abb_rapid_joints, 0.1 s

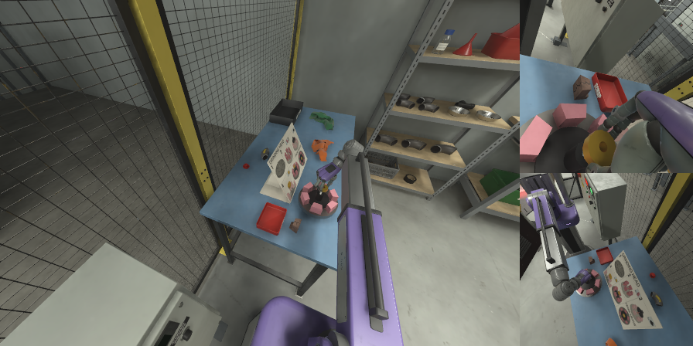R joints -4 90 232 29 -114 -126, 671 118 155, 0 0 -100, -72 69 0, 36, tips 15 18 122, 24 69 123, 6 69 123, -8 28 64, -17 31 56. Torso joints 705. Base. Camera 31 202 837, 64 26 -72, 38 -92 0
MoveAbsJ [-4.1,90.1,232.3,29.2,-113.8,-126.2], vmax, fine, tool0;
g_MoveTo 36.1;
Set_thumb [14.8,18.2,121.8];
Set_index [23.8,69.5,122.8];
Set_middle [6.4,69.1,122.9];
Set_ring [-7.7,28.4,64.2];
Set_little [-17.1,30.9,56.4];
Set_torso [705.4];
Set_base [0.0,0.0,0.0];

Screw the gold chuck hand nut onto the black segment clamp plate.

MoveAbsJ [-4.2,90.0,233.8,29.1,-114.1,-126.4], vmax, fine, tool0;
g_MoveTo 21.5;
Set_thumb [17.4,42.2,115.7];
Set_index [22.1,56.7,119.9];
Set_middle [6.0,57.7,118.9];
Set_ring [-7.8,28.4,63.0];
Set_little [-16.6,31.1,57.1];
Set_base [-0.2,0.0,0.0];
